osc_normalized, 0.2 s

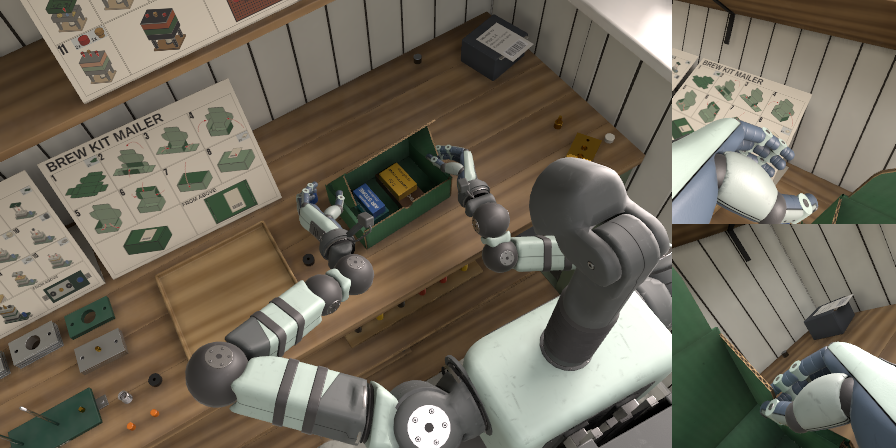R 570 -104 966, 85 52 -13, 52 -85 1, 2, tips 13 31 105, 18 46 106, 3 45 106, -10 45 102. L 544 149 1054, 74 -59 -31, -66 -73 -18, 37, tips 12 -15 105, 18 -64 106, 3 -64 105, -11 -65 102. Base. Camera -107 309 2030, 50 -13 -85, -44 -89 -13

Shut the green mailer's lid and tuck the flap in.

[0.000, 0.000, 0.000, 0.000, 0.000, 0.000, 0.99, 0.000, 0.000, 0.000, 0.000, 0.000, 0.000, 0.000, 0.000, 0.000, 0.000, 0.000, 0.000, 0.045, 0.008, 0.088, 0.088, 0.012, -0.093, -0.04, -0.001, 0.017, 0.000, 0.000, -0.008, 0.000, 0.000, -0.006, 0.000, 0.000, -0.012, 0.000, 0.000, 0.000, 0.000]
